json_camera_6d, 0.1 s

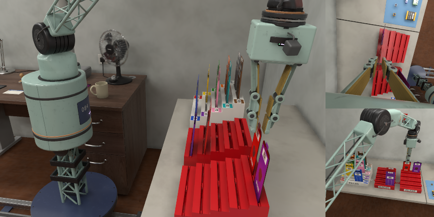R 245 35 670, -4 91 41, -99 -10 14, 18. Base. Camera 535, 0 -91 -40
{"arm": {"position": [0.245, 0.035, 0.670], "rotation": [-0.167, 0.401, -0.901, -0.985, -0.105, 0.136], "gripper": 0.018}, "base": [0.000, 0.000, 0.000]}

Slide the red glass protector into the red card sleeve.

{"arm": {"position": [0.245, 0.035, 0.670], "rotation": [-0.167, 0.401, -0.901, -0.985, -0.104, 0.136], "gripper": 0.000}, "base": [0.000, 0.000, 0.000]}
